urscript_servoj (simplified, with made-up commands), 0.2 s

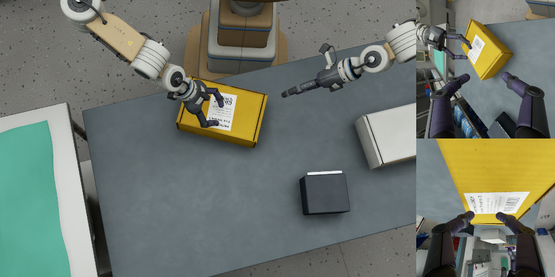R joints 87 31 -94 95 -51 5 -15, 442 -76 111, 11 55 -83, -98 19 0, 40, tips 0 -29 146, 0 27 147. L joints 76 54 -71 117 -54 8 92, 394 127 187, 15 -72 -68, -41 58 -70, 60, tips 0 38 146, 0 -38 147. Torso joints 514. Base. Camera 807 -81 1280, -24 -2 -97, -6 100 0
right: servoj([1.5253, 0.5449, -1.6417, 1.6581, -0.8960, 0.0914, -0.2598])
right: rq_move(175)
right: set_thumb([0.000, -0.029, 0.146])
right: set_index([0.000, 0.027, 0.147])
left: servoj([1.3318, 0.9370, -1.2435, 2.0375, -0.9498, 0.1418, 1.6016])
left: rq_move(134)
left: set_thumb([0.000, 0.038, 0.146])
left: set_index([0.000, -0.038, 0.147])
set_torso([0.514])
set_base([0.000, 0.000, 0.0000])

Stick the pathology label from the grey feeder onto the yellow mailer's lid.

right: servoj([1.5688, 0.6336, -1.6144, 1.7580, -0.9414, 0.1174, -0.2290])
right: rq_move(135)
right: set_thumb([0.000, -0.038, 0.146])
right: set_index([0.000, 0.038, 0.147])
left: set_index([0.000, -0.037, 0.147])
set_base([0.000, 0.000, 0.0003])
